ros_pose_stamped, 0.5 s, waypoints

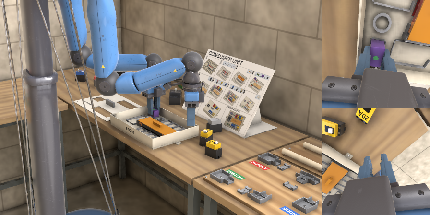R 333 -394 143, 0 0 -100, -45 -89 -1, 20. L 378 20 36, 0 0 -100, -98 -17 0, 25. Base. Camera -534 -1914 850, 41 84 -35, 90 -44 0
right_pose: {position: {x: 0.3330, y: -0.3936, z: 0.1433}, orientation: {x: -0.972, y: 0.234, z: -0.001, w: 0.003}}
right_gripper: {position: 0.0202}
left_pose: {position: {x: 0.3777, y: 0.0197, z: 0.0357}, orientation: {x: -0.766, y: 0.643, z: 0.001, w: 0.001}}
left_gripper: {position: 0.0247}
base: {forward: 0.0000, left: 0.0000, turn_left: 0.000}

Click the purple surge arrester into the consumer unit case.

right_pose: {position: {x: 0.3337, y: -0.3932, z: 0.1428}, orientation: {x: -0.972, y: 0.234, z: 0.001, w: 0.003}}
left_pose: {position: {x: 0.3773, y: 0.0197, z: 0.0186}, orientation: {x: -0.767, y: 0.641, z: 0.002, w: -0.002}}
left_gripper: {position: 0.0000}
base: {forward: 0.0001, left: 0.0005, turn_left: 0.000}
